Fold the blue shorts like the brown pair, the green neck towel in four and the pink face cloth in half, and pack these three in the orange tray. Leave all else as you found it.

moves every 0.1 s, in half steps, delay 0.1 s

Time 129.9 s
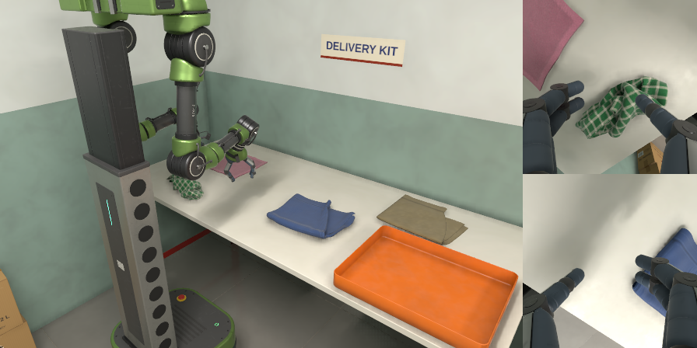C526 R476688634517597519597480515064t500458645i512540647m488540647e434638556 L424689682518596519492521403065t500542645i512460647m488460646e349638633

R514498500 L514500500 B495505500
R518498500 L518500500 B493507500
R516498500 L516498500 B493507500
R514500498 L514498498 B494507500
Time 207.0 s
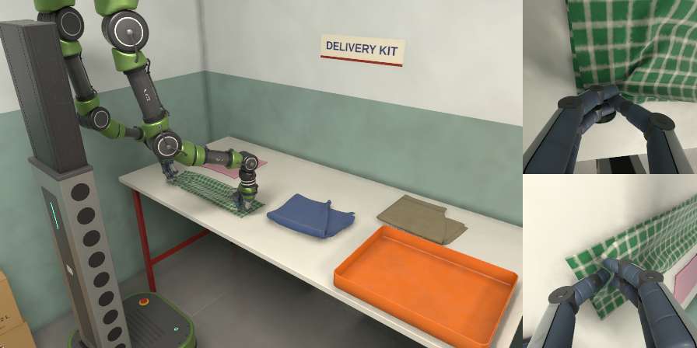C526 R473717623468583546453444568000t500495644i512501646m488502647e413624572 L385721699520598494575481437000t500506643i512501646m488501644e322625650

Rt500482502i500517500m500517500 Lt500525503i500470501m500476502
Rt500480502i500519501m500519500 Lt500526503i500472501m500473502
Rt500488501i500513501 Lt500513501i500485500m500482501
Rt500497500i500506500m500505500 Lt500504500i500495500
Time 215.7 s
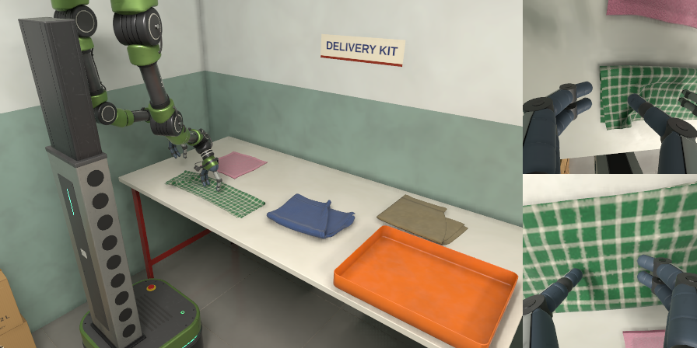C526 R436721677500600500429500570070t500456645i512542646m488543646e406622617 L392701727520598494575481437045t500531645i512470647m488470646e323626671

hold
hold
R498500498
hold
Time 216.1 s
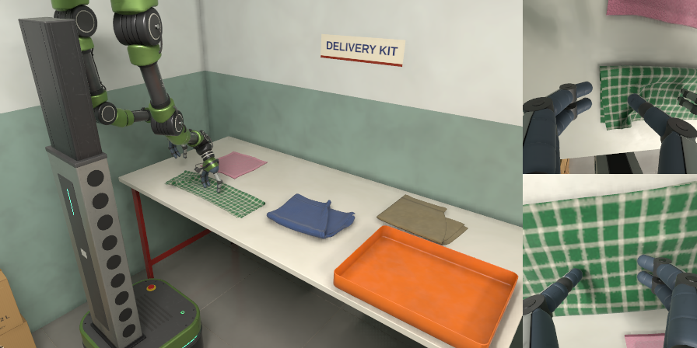C526 R437723677500600500429500570070t500456645i512542646m488543646e407622617 L392701727520598494575481437045t500531645i512470646m488470646e323626671

hold
R500500498
R500502498
R500504498
R500506498
R498508498
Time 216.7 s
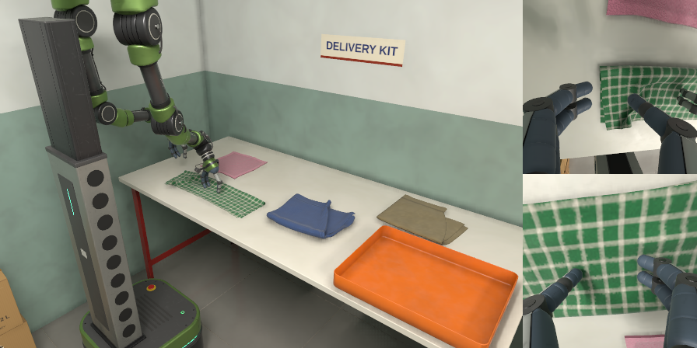C526 R437723677500600500429500570070t500456645i512542646m488543646e407622618 L392701727520598494575481437045t500531645i512470646m488470646e323626671

R498508498
R498508498
Ri500501501m500501501
R501506496
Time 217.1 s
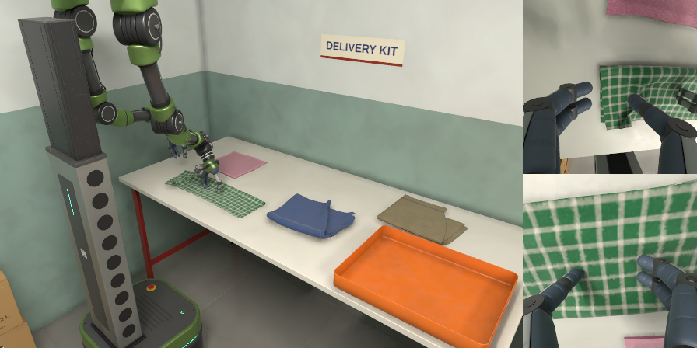C526 R436724677500600500429500570070t500455645i512542646m488542646e407621618 L392701727520598494575481437045t500531645i512470646m488470646e323626671

R501504496i500502501
hold
Rt500501501i500502501
Rm500502501
Ri500502501
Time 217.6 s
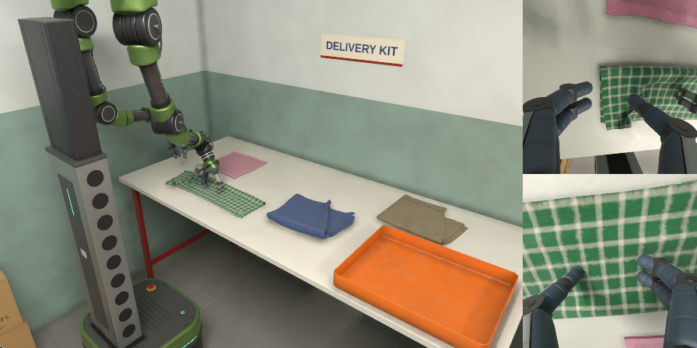C526 R437724677500600500428499570070t500456646i512542647m488543647e407621618 L392701727520598494575481437045t500531645i512470646m488470646e323626671

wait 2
Rt500504500i500496500m500496500
Ri500495500m500495500
R498504498
R499504496t500505500i500495500m500495500
Ri500495500m500495500
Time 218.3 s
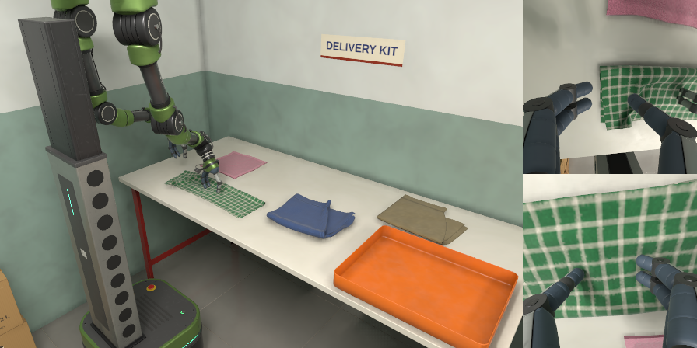C526 R437724677500600500428499570065t500458646i512540647m488541647e407621618 L392701727520598494575481437045t500531645i512470646m488470646e323626671

Rt500505500i500495500m500495500
Rt500505499i500495500m500495500
Rt500505499i500495500m500495500
R499506494t500505500i500495500m500495500
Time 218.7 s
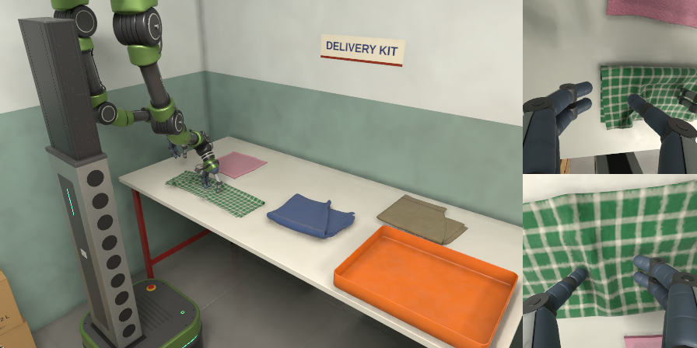C526 R437724677500600500429500570058t500463646i512537647m488537647e407621618 L392701727520598494575481437045t500531645i512470646m488470646e323626671

Rt500505500i500495500m500495500
Rt500505500i500495500m500495500
Rt500505500i500495500m500495500
Rt500505500i500495500m500495500
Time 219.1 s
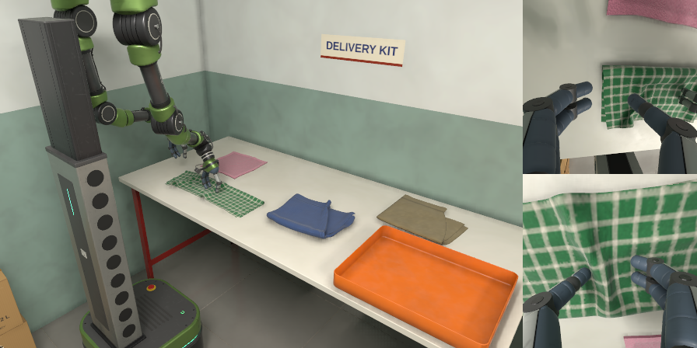C526 R436724677500600501429499570049t500468645i512534646m488534646e407621618 L392701727520598494575481437045t500531645i512470647m488470646e323626671

Rt500505500i500495500m500495500
Rt500505500i500495500m500495500
Rt500505500m500495500
Rt500505500i500495500m500495500
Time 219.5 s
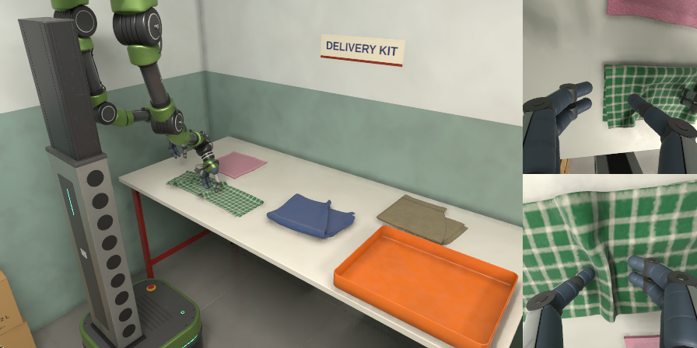C526 R437724677500600501429499570040t500473645i512530646m488530646e407621618 L392701727520598494575481437045t500531645i512470646m488470646e323626671

Rt500505500
R499504494t500505500i500496500m500495500
Rt500505500i500496500
Rt500505500i500496500m500496500
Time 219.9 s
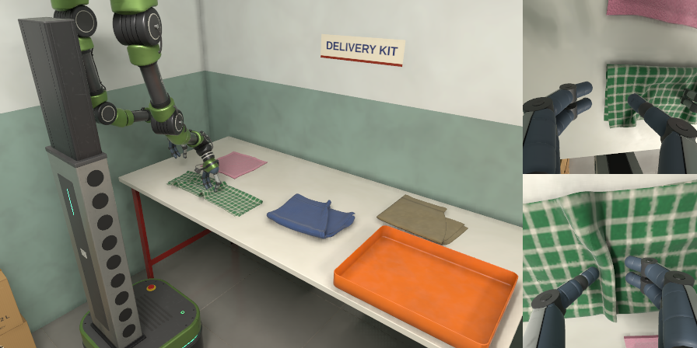C526 R437724677500600500429500570031t500478645i512527646m488527646e407621618 L392701727520598494575481437045t500531645i512470646m488470646e323626671

R499506494t500505500i500496500m500496500
Rt500505500i500496500m500496500
Rt500505500i500496500m500496500
Rt500505500i500496500m500496500
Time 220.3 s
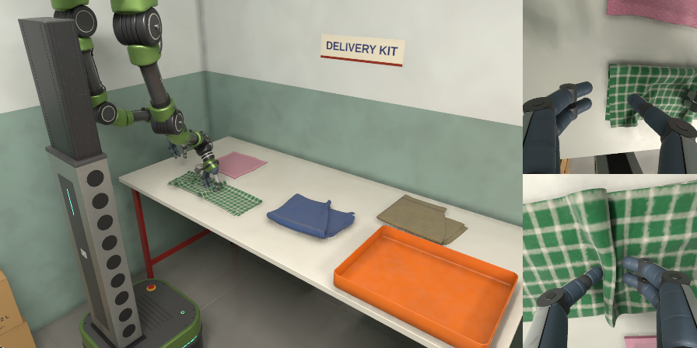C526 R437724677500600500429500570022t500483645i512523646m488523646e407621618 L392701727520598494575481437045t500531645i512470646m488470646e323626671

R499504496t500505500m500496500
Rt500505500i500496501m500496501
R499506496t500499500m500496501
Ri500496500m500495500
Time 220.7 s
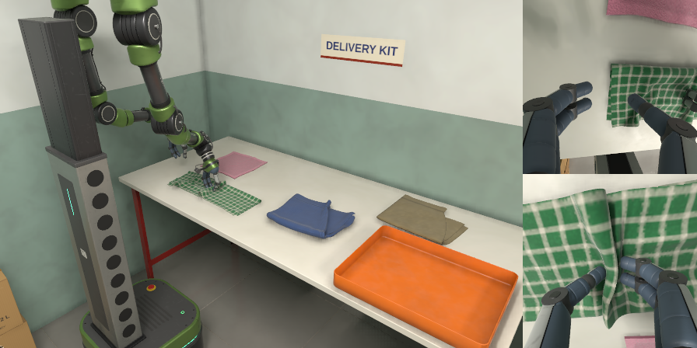C526 R437724677500600500429500570015t500487646i512520646m488520646e407621618 L392701727520598494575481437045t500531645i512470646m488470646e323626671

Ri500495500m500494500
R501504494i500495500m500494500
Ri500495500
Rt500501500i500495500m500495500
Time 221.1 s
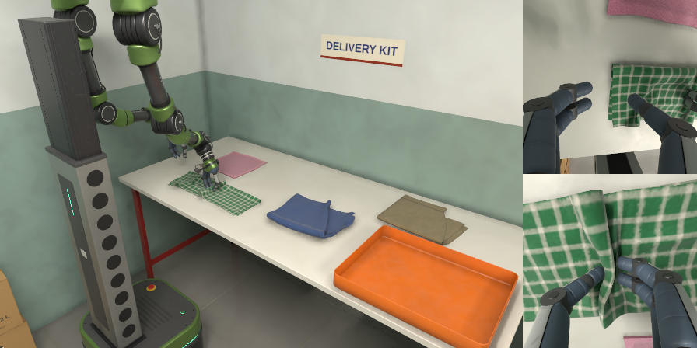C526 R436724677500600500429500570013t500485646i512516647m488515647e407621619 L392701727520598494575481437045t500531645i512470646m488470646e323626671

R501506494i500495500m500495500
R499506494i500495500m500495500
Ri500495500m500494500
Ri500495500m500499500
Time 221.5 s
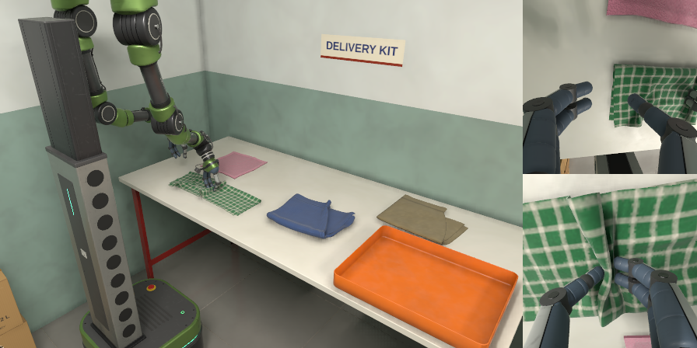C526 R436724677500600500429500570010t500485646i512512647m488512647e407621619 L392701727520598494575481437045t500531645i512470646m488470646e323626671

Ri500495500 L500500498
R501506492i500494499
R501504492t500511496i500493497m500491497
Rt500521490i500486493m500483493
Rt500528484i500480489m500477489
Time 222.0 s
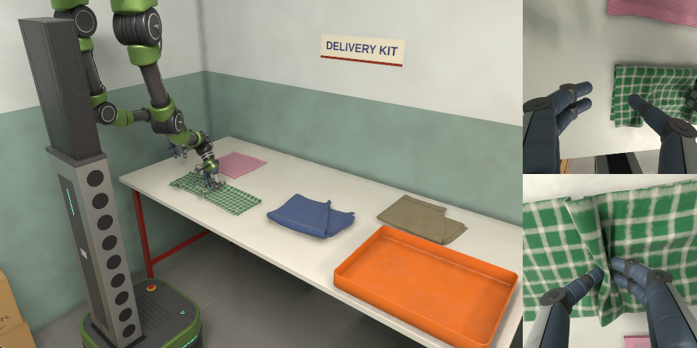C526 R437724677500600500429500570005t500487645i512508646m488509646e407621619 L392701727520598494575481437045t500531645i512470646m488470646e323626671

R499504496i500481490
Rt500525486
R499504496
hold
hold
R499506496
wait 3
R499504494
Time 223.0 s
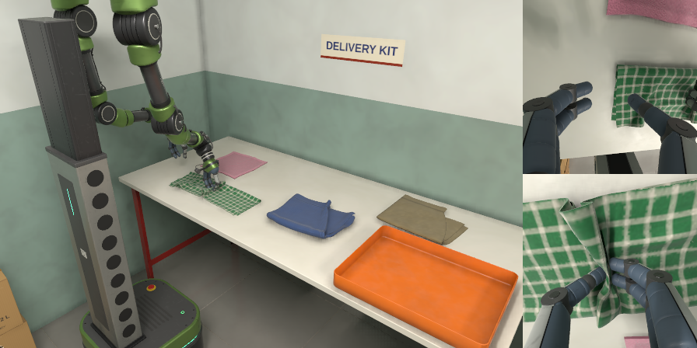C526 R437724677500600500429500570002t500488644i512507645m488508646e407621619 L392701727520598494575481437045t500531645i512470646m488470646e323626671

hold
hold
hold
R499506496
hold
R499504496
hold
hold
hold
R499506496
hold
hold
R499504494
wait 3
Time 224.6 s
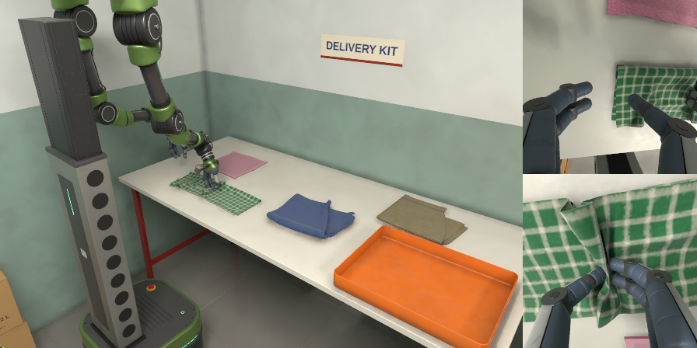C526 R437724677500600500429500570002t500488644i512507645m488508646e407621619 L392701727520598494575481437045t500531645i512470646m488470646e323626671

R499494496
R499486496502500502500
R501472496503500504500
R501458496505500507500m500480490
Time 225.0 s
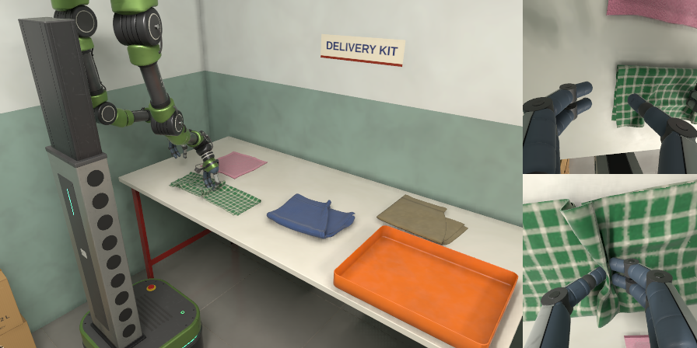C526 R436723677500600500429499570002t500488644i512507645m488508646e407622618 L392701727520598494575481437045t500531645i512470646m488470646e323626671

R500444498505500507500
R499434496507500507500
R501428496507500507500
R501426496509500509500
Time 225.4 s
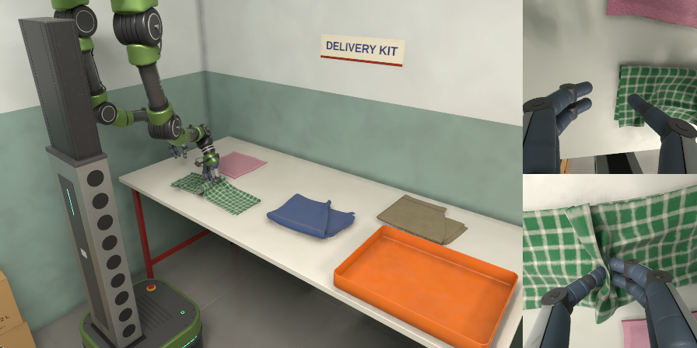C526 R436714677496600504429494570002t500488644i512507645m488508646e405624611 L392701727520598494575481437045t500531645i512470646m488470646e323626671

R500426498509500509500
R500426498509500509500
R502426498507500507500
R501428496507500509500
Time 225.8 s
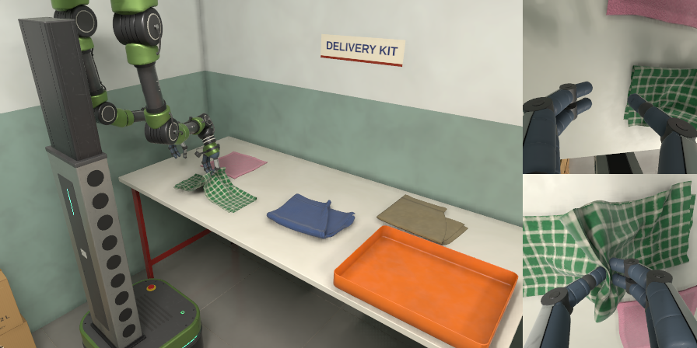C526 R437701677490599509429487569002t500488644i512507645m488508646e404625604 L392701727520598494575481437045t500531645i512470646m488470646e323626671

R500428498512500514500
R500428498518500518500
R501428496522502521500
R502426498522500521500
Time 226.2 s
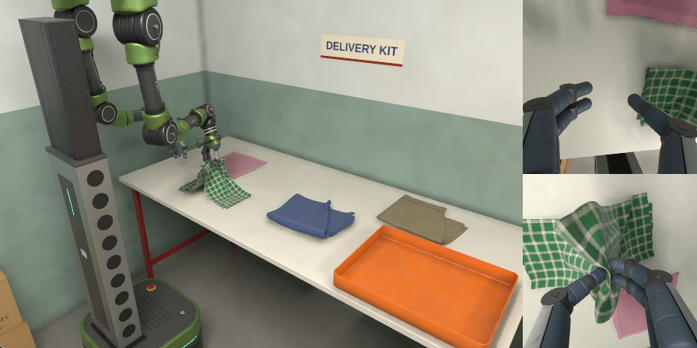C526 R437689677482597517431476568002t500489644i512507645m488509646e403626599 L392701727520598494575481437045t500531645i512470646m488470646e323626671

R501428496522500521500
R500426498521500523500
R500428498521500523500
R500428498521500523500
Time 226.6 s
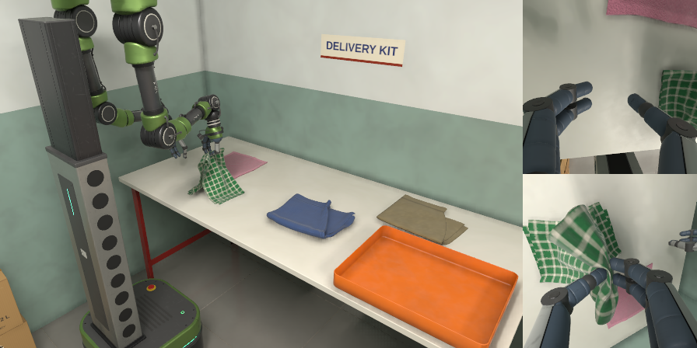C526 R437676677470591529435459564002t500489644i512507646m488509646e403626595 L392701727520598494575481437045t500531645i512470646m488470646e323626671

R500428498523500523500
R498430498522500521500
R498436498520500521500
R498444500518500518500
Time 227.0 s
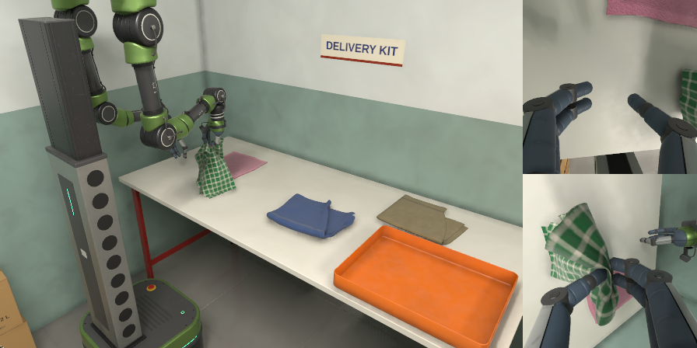C526 R436664677459582540442443558002t500489644i512507646m488509646e403626594 L392701727520598494575481437045t500531645i512470647m488470646e323626671

R500456500514500514500
R500466500511500509500t500523487
hold
R498490498
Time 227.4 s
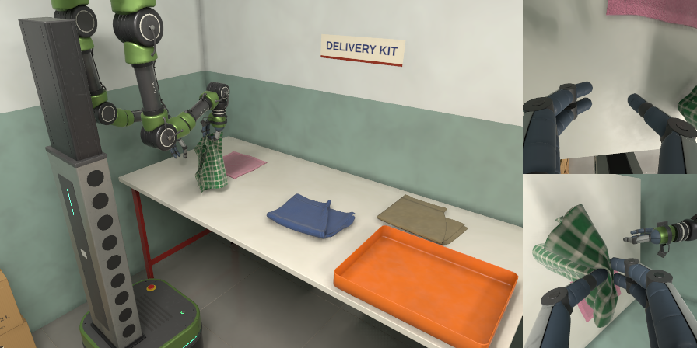C526 R436657677453575546447434553002t500489644i512507646m488509646e403626594 L392701727520598494575481437045t500531645i512470647m488470646e323626671

R498496498502500502500
hold
hold
hold
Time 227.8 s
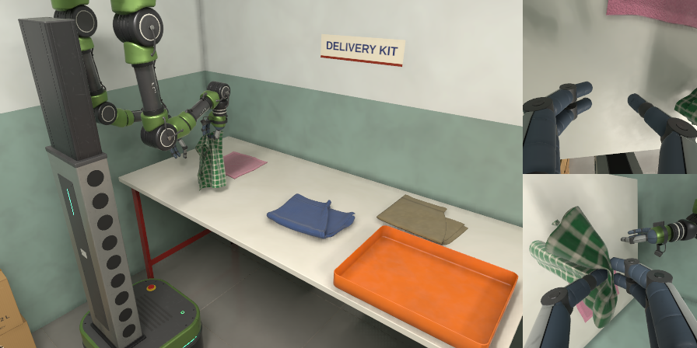C526 R436656677452574547447433552002t500490644i512508646m488509647e403626594 L392701727520598494575481437045t500531645i512470646m488470646e323626671

hold
hold
hold
hold
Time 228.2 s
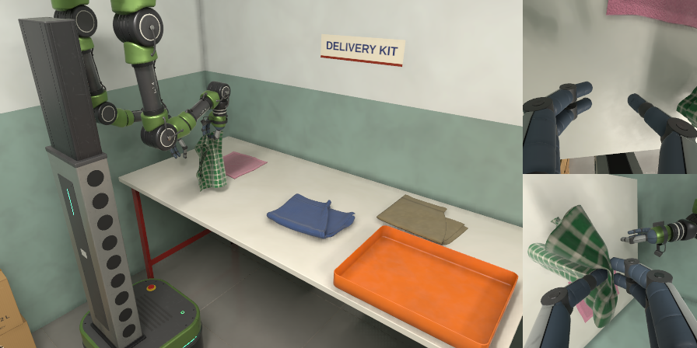C526 R436656677452574547447433552002t500490644i512508646m488509647e403626594 L392701727520598494575481437045t500531645i512470646m488470646e323626671

hold
hold
hold
hold
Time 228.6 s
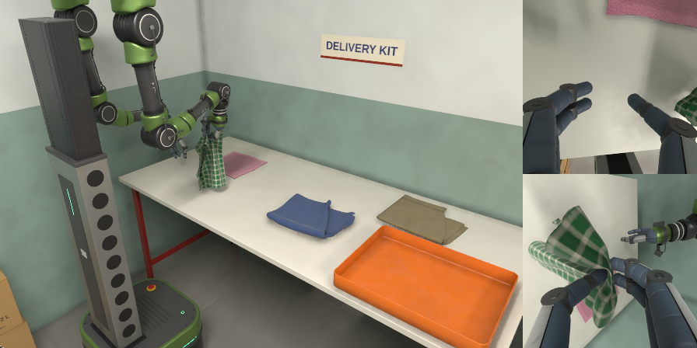C526 R436656677452574547447433552002t500490644i512508646m488509647e403626594 L392701727520598494575481437045t500531645i512470646m488470646e323626671

hold
hold
hold
hold
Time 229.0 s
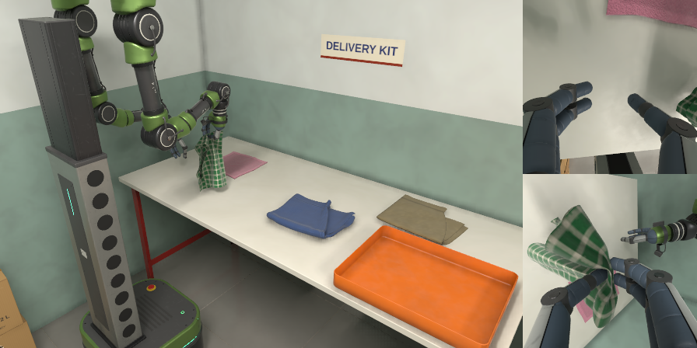C526 R436656677452574547447433552002t500490644i512508646m488509647e403626594 L392701727520598494575481437045t500531645i512470646m488470646e323626671

hold
hold
hold
hold
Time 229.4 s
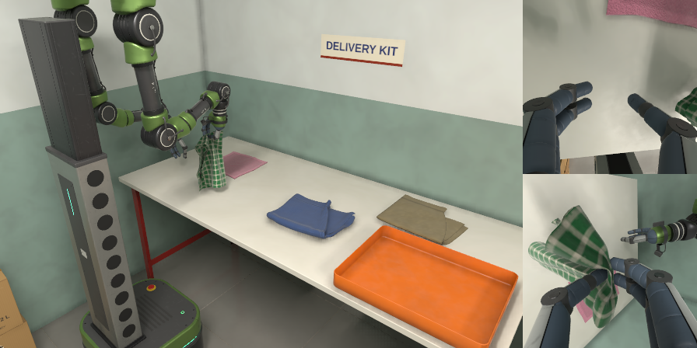C526 R436656677452574547447433552002t500490644i512508646m488509647e403626594 L392701727520598494575481437045t500531645i512470646m488470646e323626671

hold
hold
R501506496
R503512494
R505522491
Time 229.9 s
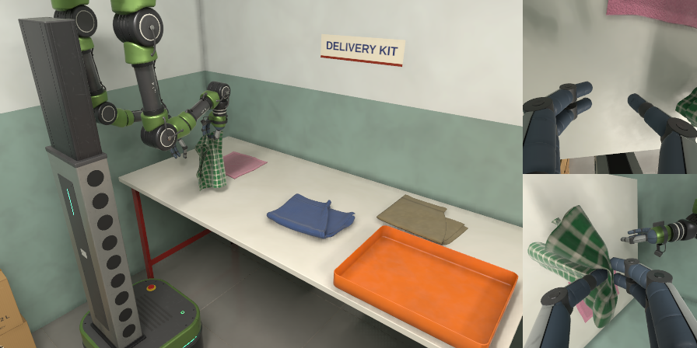C526 R436656677452574547447433552002t500490644i512508646m488509647e403626594 L392701727520598494575481437045t500531645i512470646m488470646e323626671

R507528489
R510534483
R513540479
R515544476
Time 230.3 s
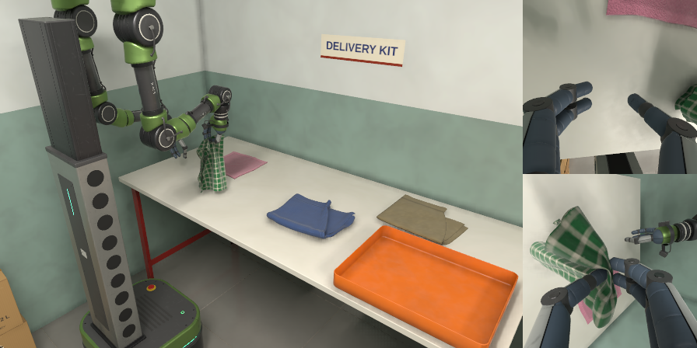C526 R438661676452574547447433552002t500490644i512508646m488509647e403626593 L392701727520598494575481437045t500531645i512470647m488470646e323626671

R517544476
R519542474
R522540473
R522540471
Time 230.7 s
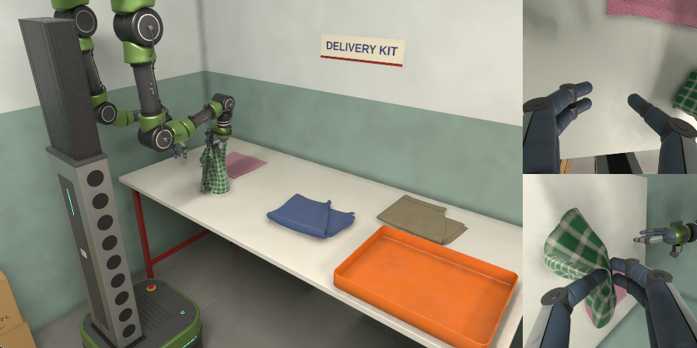C526 R441668672452574547448433552002t500490643i512508646m488509647e401626591 L392701727520598494575481437045t500531645i512470647m488470646e323626671

R522540471
R522538471
R524538471
R524536469
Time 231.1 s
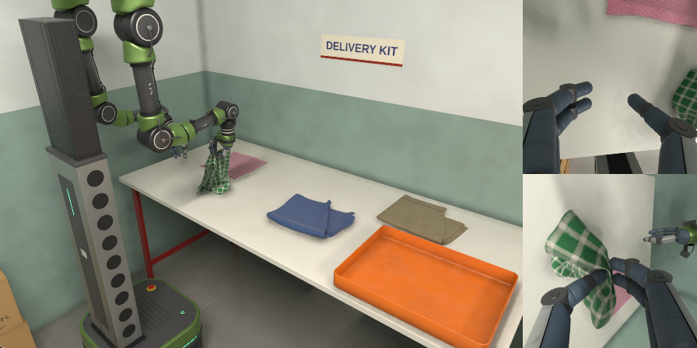C526 R445675667452574547448433552002t500490643i512508646m488509647e400626590 L392701727520598494575481437045t500531645i512470646m488470646e323626671

R524536467
R526532467
R526532467
R528530467
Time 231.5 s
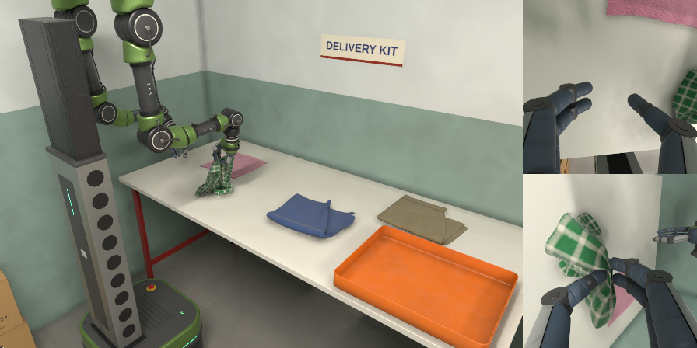C526 R449681662452574547448433552002t500490643i512508646m488509647e400626590 L392701727520598494575481437045t500531645i512470646m488470646e323626671

R527530465
R529528463
R529526463
R526522467
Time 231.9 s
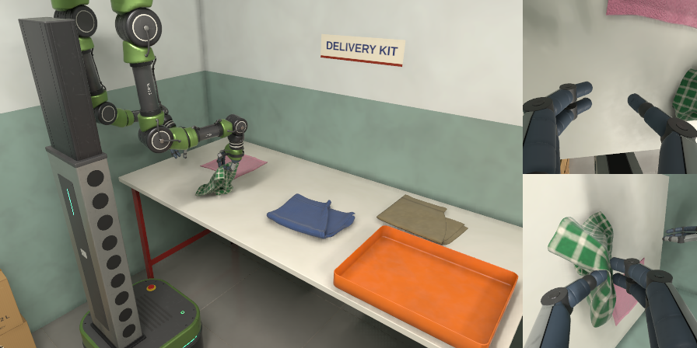C526 R454687657452574547448433552002t500490643i512508646m488509647e401626590 L392701727520598494575481437045t500531645i512470646m488470646e323626671

R524518471
R517512476
R514508482
R507504489
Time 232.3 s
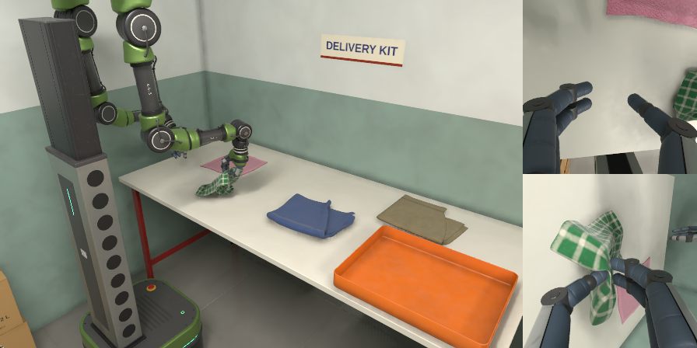C526 R459690652452574547448433552002t500490643i512508646m488509647e402626591 L392701727520598494575481437045t500531645i512470646m488470646e323626671

hold
hold
hold
hold
